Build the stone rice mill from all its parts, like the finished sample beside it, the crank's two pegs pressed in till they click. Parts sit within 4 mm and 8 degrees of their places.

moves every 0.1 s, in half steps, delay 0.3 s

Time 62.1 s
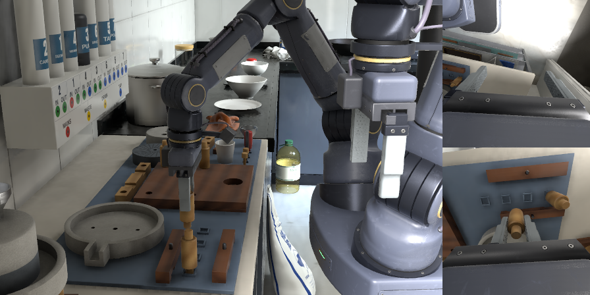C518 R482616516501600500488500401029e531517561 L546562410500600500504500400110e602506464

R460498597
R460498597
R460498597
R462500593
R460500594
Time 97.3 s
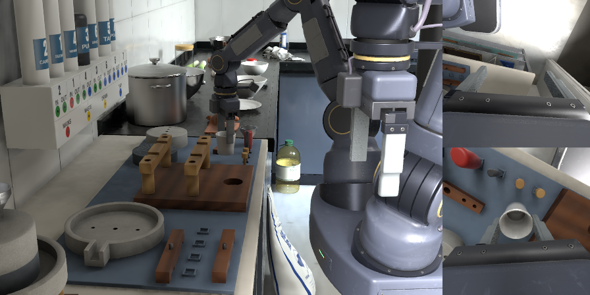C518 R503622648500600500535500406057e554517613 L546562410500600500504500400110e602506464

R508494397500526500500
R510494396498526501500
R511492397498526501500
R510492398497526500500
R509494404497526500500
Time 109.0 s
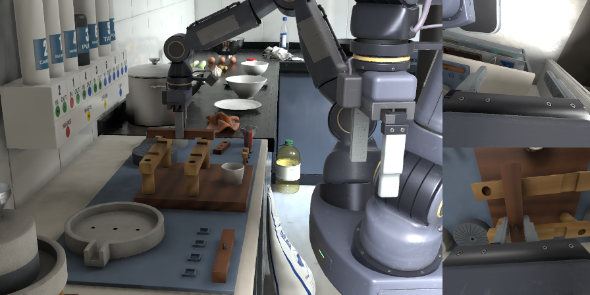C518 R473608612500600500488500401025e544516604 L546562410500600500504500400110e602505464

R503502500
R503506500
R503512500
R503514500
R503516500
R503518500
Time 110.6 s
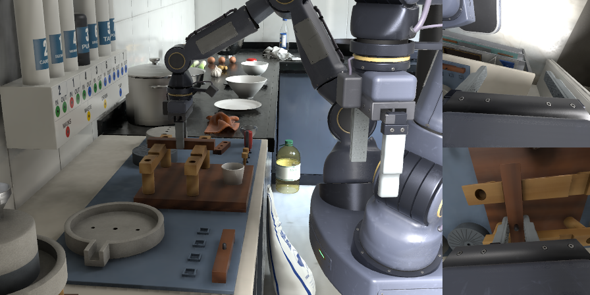C518 R474615612500600500488500401025e542518605 L546562410500600500504500400110e602505464

hold
R502494499
R502472499
R506444495
R527428483
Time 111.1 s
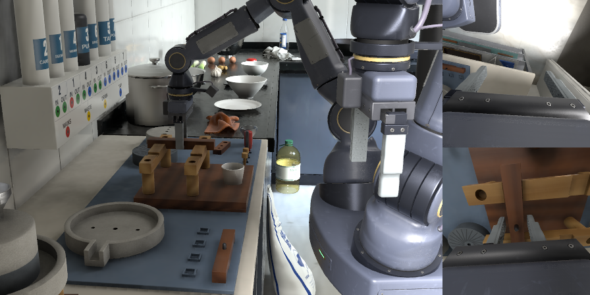C518 R474615612500600500488500401040e542518604 L546562410500600500504500400110e602505464

R545428464
R556444441
R556462421500496500500
R541488418499476498500
R528508420499456498500
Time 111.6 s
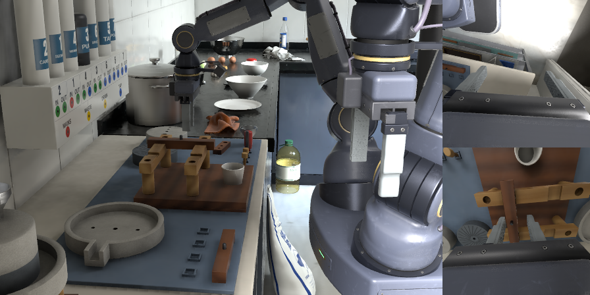C518 R480600606499600500488500401040e551513603 L546562410500600500504500400110e602505464

R521524410499448498500
R518532400500450500500
R518536397500452500500
R518534400500454500500
R518534400500454500500
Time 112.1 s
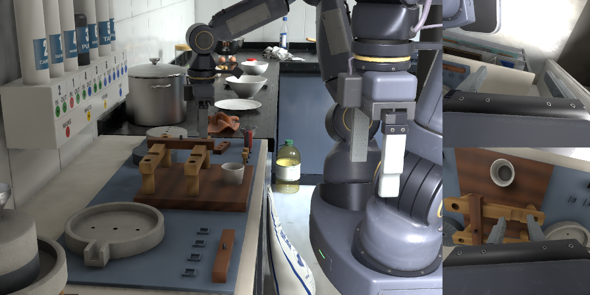C518 R489600583500600500519500402040e559510600 L546562410500600500504500400110e602505464

R518534400498456501500
R518534397497454500500e448514476
R517534398499454498500e441518471
R516534401500454500500
R518534397498454501500
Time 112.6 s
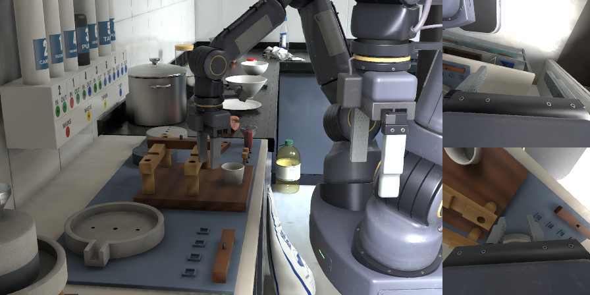C518 R494610555499600500559501419040e549511595 L546562410500600500504500400110e602505464

R520532399498454501500
R518534400500454500500
R518534400500454500500
R518534400498454501500
R516528414498460501500
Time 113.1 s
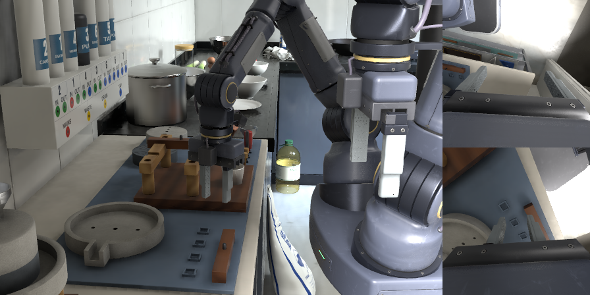C518 R498620527500600500588500452040e534516583 L546562410500600500504500400110e602506464

R514524428500466500500
R508512460500482500500
R505504486
R502498503498500501500
hold
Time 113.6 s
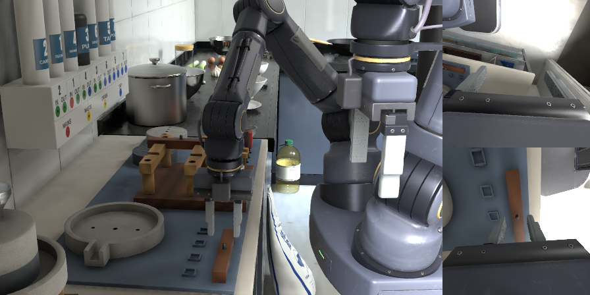C518 R502628503500600501599500487040e522524566 L546562410500600500504500400110e602506464

R501502502
R501522502
R501540504
R502550506
R502546503
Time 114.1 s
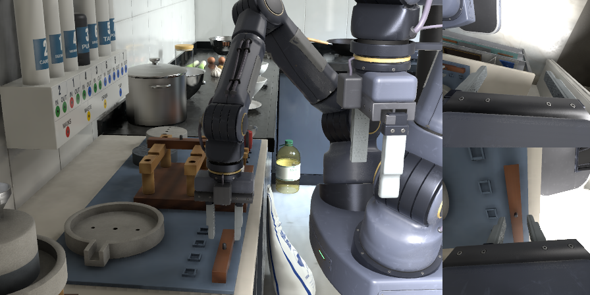C518 R502629503500600500599500488040e521525564 L546562410500600500504500400110e602506464

R502530503
hold
hold
R501498502499500498460
R501498502
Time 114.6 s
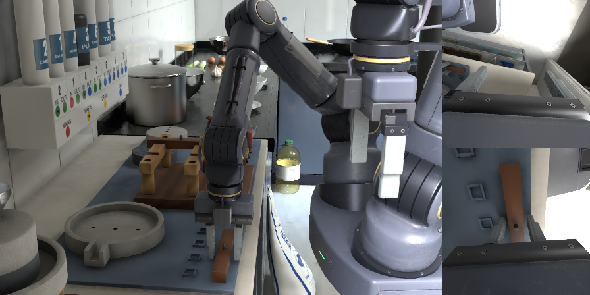C518 R502640503500600500599500488040e517529560 L546562410500600500504500400110e602506464

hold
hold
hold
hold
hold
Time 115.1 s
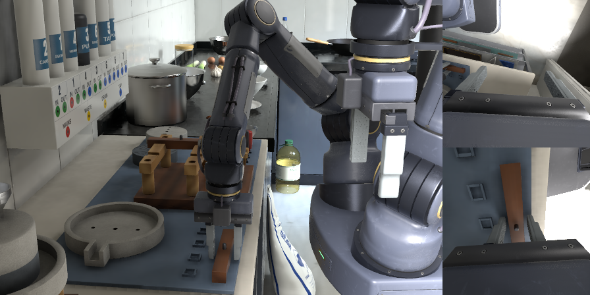C518 R502640504501600500599499488032e517529561 L546562410500600500504500400110e602506464

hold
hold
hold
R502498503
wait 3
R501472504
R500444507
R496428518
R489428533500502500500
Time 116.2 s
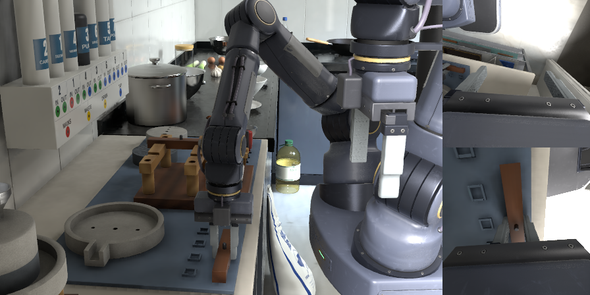C518 R502639504501600500599499488025e517529561 L546562410500600500504500400110e602506464

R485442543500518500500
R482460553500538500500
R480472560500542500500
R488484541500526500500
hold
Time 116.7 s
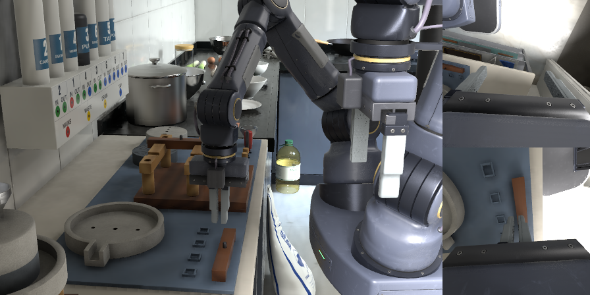C518 R499622511500600499598500479001e524522571 L546562410500600500504500400110e602506464

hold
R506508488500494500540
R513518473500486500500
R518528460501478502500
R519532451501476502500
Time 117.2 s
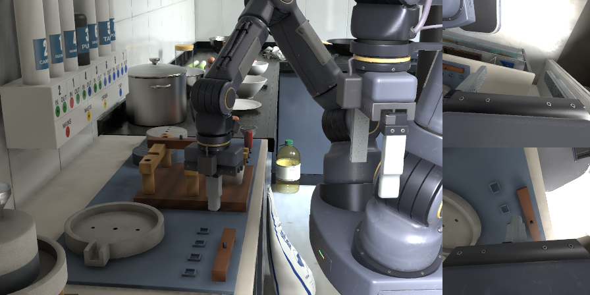C518 R497620518500600499593500464000e528519576 L546562410500600500504500400110e602506464

R518528457500478500500
R516522468500482500500
R510512483
hold
hold
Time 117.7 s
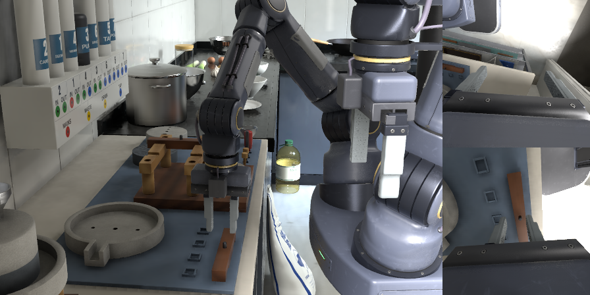C518 R501627507500600500598500482040e523523567 L546562410500600500504500400110e602506464

hold
R503520500500498500500
R504540499
R504548499500498500500
R503546500498498501500
R503530500
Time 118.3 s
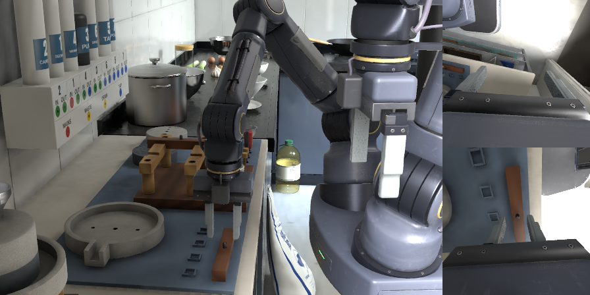C518 R501630505500600500599500485040e521525564 L546562410500600500504500400110e602506464

hold
hold
R502498503500500500460
hold
hold
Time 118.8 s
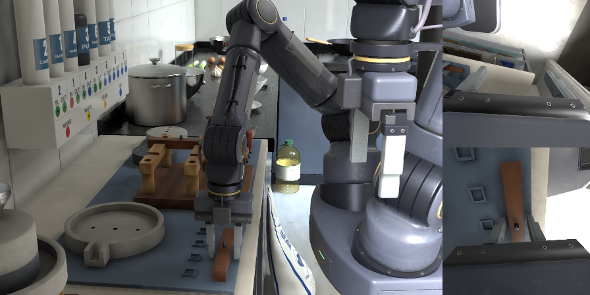C518 R502639504500600500599500486040e518528561 L546562410500600500504500400110e602506464

hold
hold
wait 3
R501472502
R499444506
R496428518
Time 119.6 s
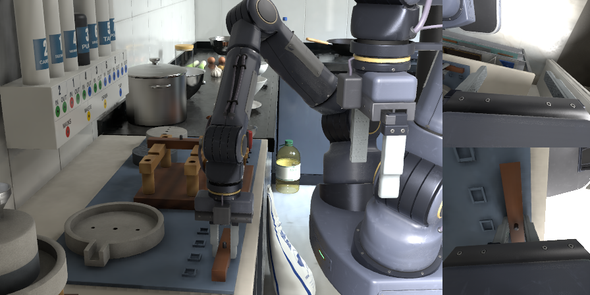C518 R502639505500600500599500487025e518528561 L546562410500600500504500400110e602506464

R491428532500502500500
R485440543500518500500
R482458553500536500500
R477468569500548500500
R470470587500552500500
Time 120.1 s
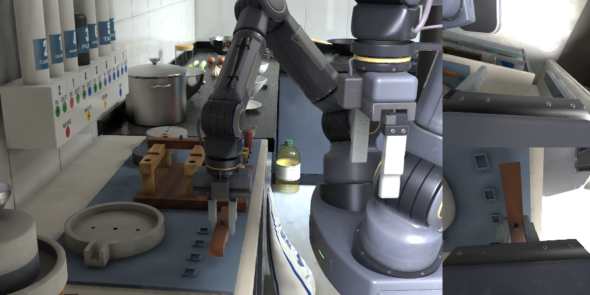C518 R500626508500600500599500486025e523522569 L546562410500600500504500400110e602506464

R466470595500552500500
R465470598500554500500
R466472595500552500500
R466470595500550500500
R466470595502550499500
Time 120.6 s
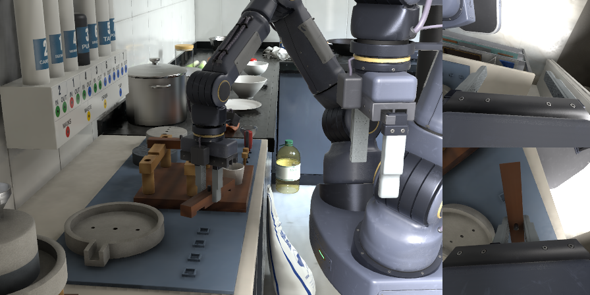C518 R493616528500600499584500446025e533516582 L546562410500600500504500400110e602506464

R464470596502552499500
R465470598500552500500
R465470598500552500500
R467472594500550500500
R466472592500550500500
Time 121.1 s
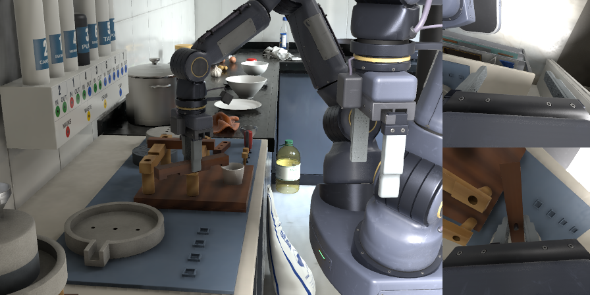C518 R483609554500600500549500413025e541514591 L546562410500600500504500400110e602506464

R469476583501552502500
R473484572501550502500
R484508552500530500500
R489530536
R495534516
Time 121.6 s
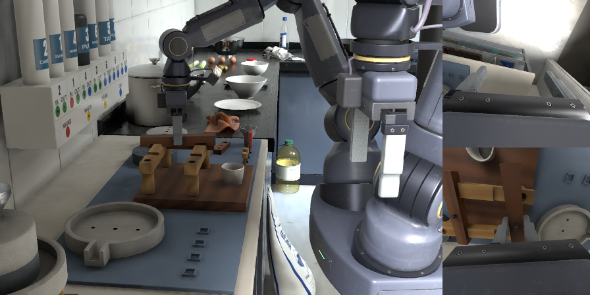C518 R473601579500600499501499400025e544514596 L546562410500600500504500400110e602506464

R499526506
R503514500
hold
hold
hold
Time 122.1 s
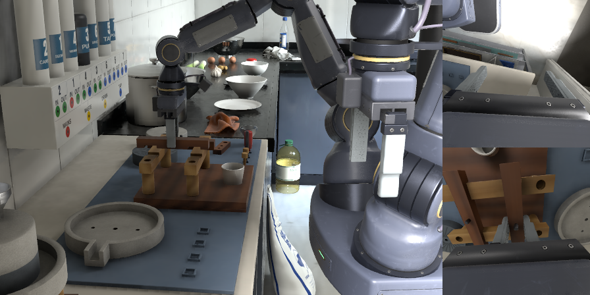C518 R470607587500600499488499401025e541516597 L546562410500600500504500400110e602506464

hold
hold
R502498499
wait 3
R504502499501502502500
R504506499
R503510500
R503514500
R503516500
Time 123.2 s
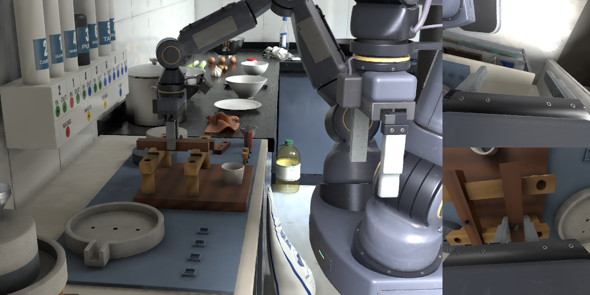C518 R470608587500600500488500401025e540516597 L546562410500600500504500400110e602506464

R503516500502500499500
R502518499
R502518499
hold
R503502500
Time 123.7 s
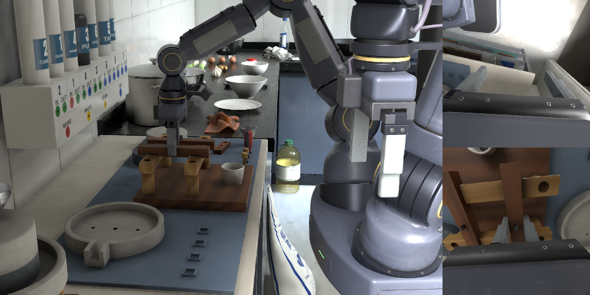C518 R470612587500600500487500401025e539517597 L546562410500600500504500400110e602506464

hold
hold
R503500500500500500515
hold
hold
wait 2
